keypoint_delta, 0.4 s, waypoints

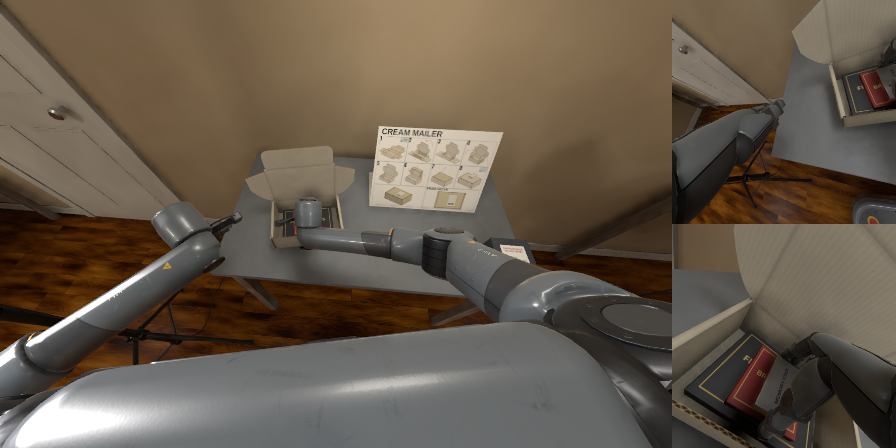R -105 690 450, 0 100 1, -12 -1 99, 96, tips 16 -9 123, 29 102 125, 6 104 125, -18 103 121. L -300 570 265, 16 96 -23, 57 -28 -77, 29, tips 58 -103 74, 33 -143 97, 6 -153 101, -22 -144 97. Base. Head -6 58. Camera 1525, 0 85 53, 100 0 0

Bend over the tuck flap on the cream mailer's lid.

R500491500500500496499500505t500500500i500501500m500500500r500500500 L500500500498502504503499497t500500500i500500500m500501501r500500500
